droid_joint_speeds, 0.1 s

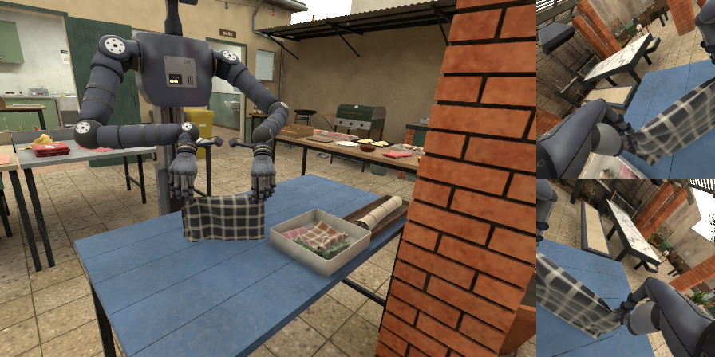R joints 32 24 -65 104 -8 -96 86, 511 -121 195, 14 -9 -99, 88 -45 17, 0, tips 16 42 123, 22 48 125, 8 51 126, -13 46 122, -28 49 109. L joints 49 29 -71 82 35 -37 28, 618 60 195, 16 -10 -98, -82 53 -19, 0, tips 14 -38 125, 22 -50 126, 2 -48 126, -13 -47 122, -27 -49 109. Torso joints 914. Base. Camera 1284 -370 529, -77 55 -32, 56 82 4

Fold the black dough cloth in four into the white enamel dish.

[-0.19, -0.03, -0.06, 0.32, -0.10, -0.29, 0.04, 1.00, 0.000, 0.000, 0.000, 0.000, 0.000, 0.000, 0.000, 0.000, 0.000, 0.000, 0.000, 0.000, 0.000, 0.000, 0.000, -0.22, 0.27, 0.07, 0.55, -0.25, -0.25, 0.22, 1.00, 0.000, 0.000, 0.000, 0.000, 0.000, 0.000, 0.000, 0.000, 0.000, 0.000, 0.000, 0.000, 0.000, 0.000, 0.000, 0.000, 0.000, 0.000, 0.00]
